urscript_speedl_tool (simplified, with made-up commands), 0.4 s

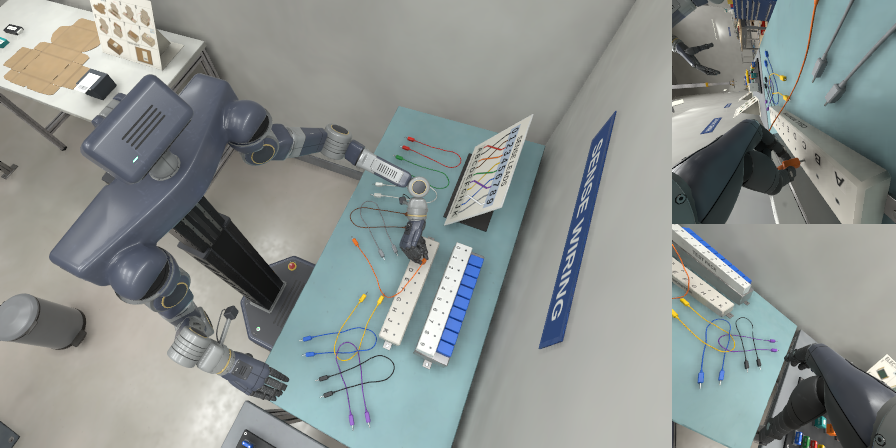R -300 988 72, 0 100 0, 90 0 -43, 96, tips 15 -12 123, 21 106 124, 4 106 125, -13 107 122, -28 104 102. L 147 1148 417, 50 64 -58, 78 -3 63, 1, tips 17 -35 124, 17 -57 125, 7 -45 62, -10 -43 56, -22 -41 51. Base. Camera 1222, -11 89 44, 99 12 0

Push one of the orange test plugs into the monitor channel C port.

right: speedl(in_tool([-0.002, -0.002, 0.000, 0.00, 0.00, 0.00]), a=5)
right: rq_move(0)
right: set_thumb([0.000, 0.000, 0.000])
right: set_index([0.000, 0.000, 0.000])
right: set_middle([0.000, 0.000, 0.000])
right: set_ring([0.000, 0.000, 0.000])
right: set_little([0.000, 0.000, 0.000])
left: speedl(in_tool([0.037, 0.017, 0.032, 0.00, 0.00, 0.00]), a=5)
left: rq_move(255)
left: set_thumb([0.007, -0.042, -0.029])
left: set_index([0.011, 0.041, -0.031])
left: set_middle([0.000, 0.000, 0.000])
left: set_ring([0.001, -0.003, 0.000])
left: set_little([0.000, 0.000, 0.000])
set_base([0.000, 0.000, 0.000])
